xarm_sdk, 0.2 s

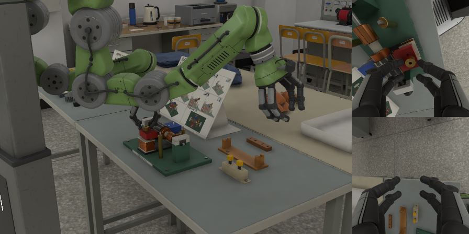R 373 -614 1122, 25 -35 -90, -94 15 -32, 41, tips 19 -29 147, 18 29 147, -18 29 147, -18 -29 147. L 394 5 920, 9 12 -99, -80 60 0, 27, tips 18 22 146, 18 -22 146, -18 -22 147, -18 22 146. Base. Camera -551 -1173 1488, 64 69 -34, 72 -69 -2
right.set_servo_cartesian([373.4, -613.9, 1121.6, -160.4, -17.1, -104.9])
right.set_gripper_position(279)
right.move_thumb(18.5, -28.7, 146.5)
right.move_index(18.4, 28.6, 146.5)
right.move_middle(-18.4, 28.7, 146.5)
right.move_ring(-18.4, -28.8, 146.6)
left.set_servo_cartesian([394.5, 4.5, 920.2, 180.0, 8.9, -126.8])
left.set_gripper_position(185)
left.move_thumb(18.3, 21.9, 146.2)
left.move_index(18.4, -21.6, 146.3)
left.move_middle(-18.4, -21.8, 146.6)
left.move_ring(-18.4, 21.6, 146.1)
base.move(0.0, 0.0, 0.0)

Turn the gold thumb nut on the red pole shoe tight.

right.set_servo_cartesian([373.3, -613.8, 1121.6, -160.4, -17.1, -104.9])
right.set_gripper_position(280)
right.move_thumb(18.5, -28.0, 146.5)
right.move_index(18.4, 29.0, 146.6)
right.move_middle(-18.4, 28.9, 146.6)
right.move_ring(-18.4, -29.1, 146.7)
left.set_servo_cartesian([387.2, 8.1, 920.8, 179.9, 9.0, -98.2])
left.set_gripper_position(188)
left.move_thumb(18.3, 22.4, 146.7)
left.move_index(18.4, -21.7, 146.2)
left.move_middle(-18.4, -21.2, 146.0)
left.move_ring(-18.4, 21.1, 146.0)
base.move(-0.1, -0.1, 0.0)
